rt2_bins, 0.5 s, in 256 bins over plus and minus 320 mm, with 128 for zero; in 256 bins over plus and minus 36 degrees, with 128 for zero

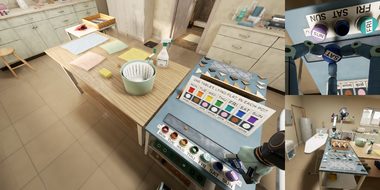R 342 -31 95, -1 -1 -100, 67 75 -1, 33, tips 0 -25 132, 21 13 131, -21 12 131. Base. Camera 38 256 665, 51 38 -77, 60 -80 0

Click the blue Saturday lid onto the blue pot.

0 125 138 118 128 129 155 222 128 128 128 128 128 128 129 128 128 128 128 128
